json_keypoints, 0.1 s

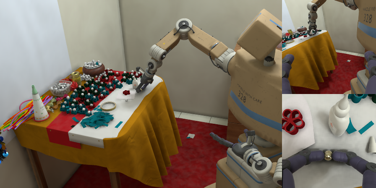R 398 -631 3, 26 -43 -86, -86 -51 0, 12, tips 0 -16 130, 0 13 130. L 304 106 131, -16 -99 -7, -98 16 -13, 126, tips 0 75 146, 0 -74 147. Camera 945 878 869, -30 -82 -49, -92 38 -8
{"right": {"points": [367.4, -578.8, 106.6, 411.9, -622.5, 2.9, 384.1, -638.9, 2.8], "thumb": [0.0, -16.0, 129.7], "index": [0.0, 12.9, 130.3]}, "left": {"points": [323.1, 224.2, 139.0, 232.9, 118.0, 121.5, 375.8, 94.0, 139.8], "thumb": [0.0, 74.6, 146.0], "index": [0.0, -74.1, 146.5]}}

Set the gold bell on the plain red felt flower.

{"right": {"points": [367.4, -578.9, 106.4, 406.7, -625.7, 2.7, 389.5, -635.9, 2.7], "thumb": [0.0, -13.0, 128.7], "index": [0.0, 8.9, 128.3]}, "left": {"points": [323.1, 224.3, 139.0, 232.8, 118.0, 121.4, 375.7, 94.0, 139.9]}}
